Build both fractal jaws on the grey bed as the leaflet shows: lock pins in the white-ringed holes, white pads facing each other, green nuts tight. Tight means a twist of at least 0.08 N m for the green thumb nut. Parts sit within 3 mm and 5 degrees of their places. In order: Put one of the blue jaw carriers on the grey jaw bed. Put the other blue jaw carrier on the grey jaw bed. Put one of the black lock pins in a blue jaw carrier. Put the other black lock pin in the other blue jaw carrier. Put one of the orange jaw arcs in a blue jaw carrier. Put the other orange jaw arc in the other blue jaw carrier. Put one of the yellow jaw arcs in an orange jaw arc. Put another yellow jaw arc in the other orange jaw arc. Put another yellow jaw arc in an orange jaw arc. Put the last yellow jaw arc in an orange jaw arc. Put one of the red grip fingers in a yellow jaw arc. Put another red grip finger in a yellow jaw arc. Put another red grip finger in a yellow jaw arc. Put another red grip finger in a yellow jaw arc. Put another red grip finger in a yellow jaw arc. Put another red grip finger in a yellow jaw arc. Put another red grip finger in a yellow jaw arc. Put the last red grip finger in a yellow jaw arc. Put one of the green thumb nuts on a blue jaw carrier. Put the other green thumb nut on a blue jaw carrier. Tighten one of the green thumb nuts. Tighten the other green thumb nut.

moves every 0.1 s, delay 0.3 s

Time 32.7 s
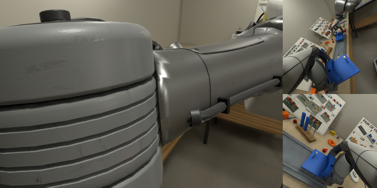C528 R513617478500600499416500554073t511506634i526595635m508595635r489547560e605584516 L475589384500600500506500400074t511495634i526405635m507405635r489453560e492519275

R501503501t505544492i497478498 Lt505456492
Rt505544492 Lt505456492
R502500500t505544492 Lt505456492
Rt505544492 Lt505456492
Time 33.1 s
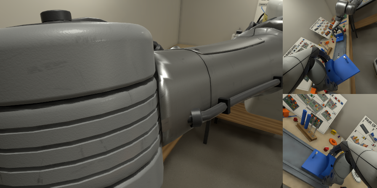C528 R513620478499600499416500554073t511506634i526595635m508595635r489547560e606586516 L475589384500600500506500400074t511495634i526405635m507405635r489453560e492519275

Rt505544492 Lt505456492
Rt505544492 Lt505456492
R501499500t504544492 Lt505456492
R501501499t504544492 Lt505456492
R501502497t504544492 Lt505456492
R502502497t504544492 Lt505456492
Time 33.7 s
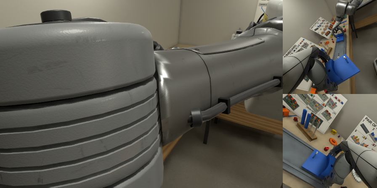C528 R513620478499600499416500554073t511506634i525595635m507595635r489547560e607586515 L475589384500600500506500400074t511495634i526405635m507405635r489453560e492519275

R502501498t504544492 Lt505456492
R501500498t504544492 Lt505456492
Rt504544492i499478498 Lt505456492
Rt504544492 Lt505456492
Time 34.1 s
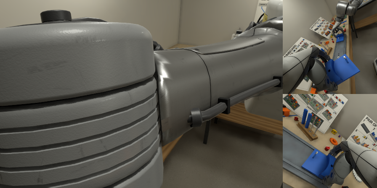C528 R513621477499600499416500554073t511506634i525595635m507595635r489547560e607587515 L475589384500600500506500400074t511495634i526405635m507405635r489453560e492519275

Rt504544492 Lt505456492
Rt504544492 Lt505456492
Rt504544492 Lt505456492
R501500500t504544492 Lt505456492
R501502500t504544492 Lt505456492
R501503500500501500500t504544492 Lt505456492
R502503500t504544492 Lt505456492
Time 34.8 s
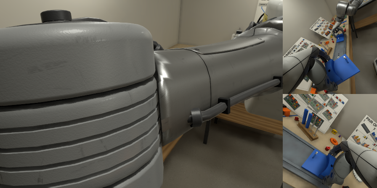C528 R513621477499600499416500554073t511506634i526595635m507595635r489547560e606587515 L475589384500600500506500400074t511495634i526405635m507405635r489453560e492519275

R502503500t504544492 Lt505456492
R501502500t504544492 Lt505456492
R501502500t504544492 Lt505456492
Rt504544492 Lt505456492
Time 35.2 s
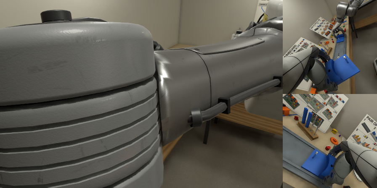C528 R513623477499600499416500555073t511506634i526595635m507596635r489547560e607588514 L475589384500600500506500400074t511495634i526405635m507405635r489453560e492519275

Rt505544492 Lt505456492
Rt505544492 Lt505456492
Rt505544492 Lt505456492
Rt503529497i498485499m499485498 L502501506500496500500t505456492
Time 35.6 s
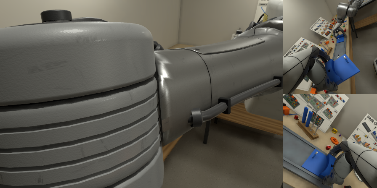C528 R513624477499600499416500555073t511506634i526595635m508595635r489547560e607589514 L475589384500600500506500400074t511495634i526405635m507405635r489453560e492519275

Rt500507500i500497500m500496500 L504509522499485500500t505456492
Rt500499500i500501500m500501500 L507517538499474499500t505456492
L508520549500468499500t505456492
L508520553501465500500t505456492
Rt500501500i500501500m500501500 L508521554501464500500t506456492i498522498
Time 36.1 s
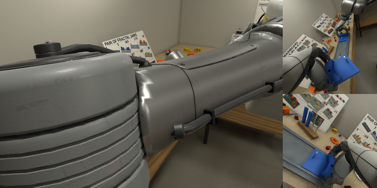C528 R513624477499600499416500555076t511505634i526596635m508597635r489547560e607589514 L476592390501600499519498402074t511495634i526405635m507405635r489453560e490523277

Rt500498500i500504500m500504500 L508523552501464500500t506456492
R502497500t499494500i500508500m500508500r500498504 L508528546500468501500t506456492
R501493500t499493500r500497507 L507532537500475501500t506456492
R501487500t499497500i499503500m499503500r500497507 L505530523500485501500t506456492
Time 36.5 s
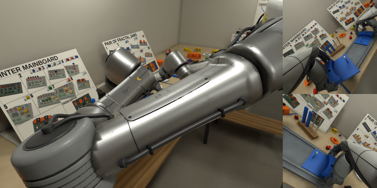C528 R513624477499600499416500555079t511503634i526598635m508598635r489547560e607589514 L478601411504600500564498423074t511495634i526405635m507405635r489453560e479553299

R501481499r500499506 L503526510500492501500t506456492
R501473499500498500500r500500504e492486508 L502520503t506456492e505511505
R502467500500495500500t500501500r500500503e492480512 L501514500t506456492
R503461501500489499500 L501508500t506456492
